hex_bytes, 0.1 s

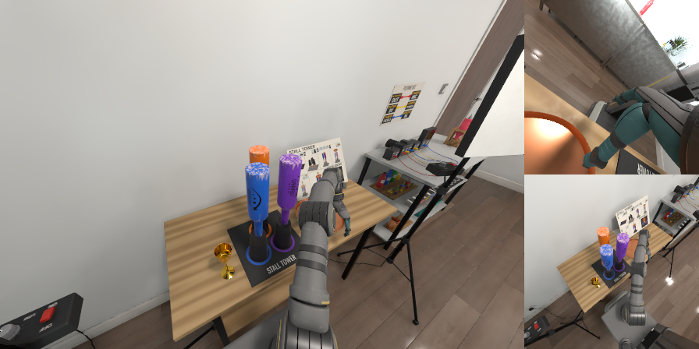R 329 603 507, -4 100 4, 33 5 -94, 81, tips 13 -16 100, 17 92 103, 3 96 102. Base. Camera 706, 0 56 83, 100 0 0

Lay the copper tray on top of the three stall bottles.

81E7FC84E7F3804812000800800800800800800800800800800800800
